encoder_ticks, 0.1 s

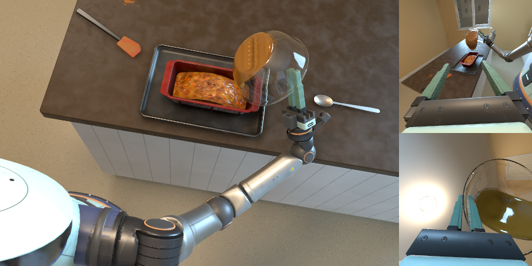R joints 26 23 41 69 -46 73 13, 506 -481 1180, 58 36 73, 49 55 -67, 11. L joints 17 45 31 133 -67 78 -17, 348 201 1234, 44 -88 -16, -90 -44 -3, 80. Torso joints 377. Camera -8 -280 1995, 37 0 -93, 16 -99 6
2339,2310,2517,2835,1527,2875,2192,11,2247,2558,2401,3556,1288,2939,1859,80,377

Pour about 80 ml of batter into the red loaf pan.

2340,2316,2499,2872,1510,2871,2181,0,2244,2556,2404,3557,1289,2941,1858,80,377
